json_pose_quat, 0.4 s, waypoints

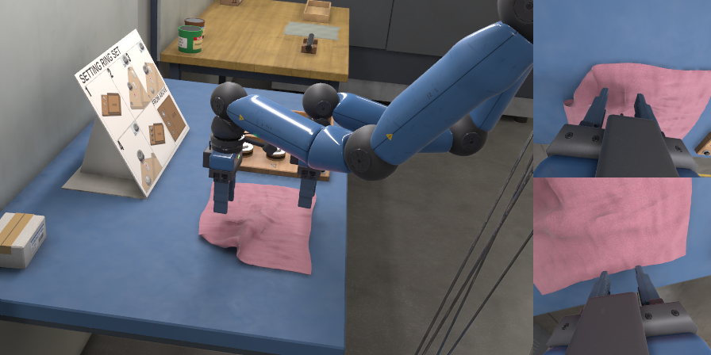R 460 -9 61, 3 -2 -100, 24 -97 3, 47. L 600 116 62, -1 0 -100, 26 -97 0, 49. Base. Camera 44 1212 722, 35 -83 -44, -90 -42 8
{"right": {"position": [0.460, -0.009, 0.061], "rotation": [0.013, 0.993, 0.121, 0.013], "gripper": 0.047}, "left": {"position": [0.600, 0.116, 0.062], "rotation": [0.002, -0.992, -0.130, 0.003], "gripper": 0.049}, "base": [0.000, 0.000, 0.000]}

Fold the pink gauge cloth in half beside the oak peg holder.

{"right": {"position": [0.451, 0.031, 0.023], "rotation": [-0.001, 0.984, 0.178, -0.001], "gripper": 0.043}, "left": {"position": [0.638, 0.102, 0.023], "rotation": [0.001, -0.984, -0.178, -0.001], "gripper": 0.043}}
